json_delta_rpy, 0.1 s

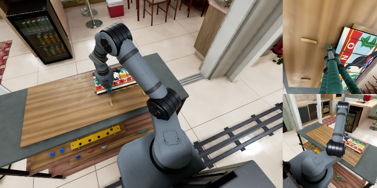R 566 132 35, 0 0 -100, 57 82 0, 3. Base. Camera 5 141 767, 52 -22 -82, -39 -92 0

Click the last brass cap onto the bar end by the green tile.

{"arm": {"position": {"x": 0.0, "y": -0.2, "z": 2.0}, "grip": 0.05}}
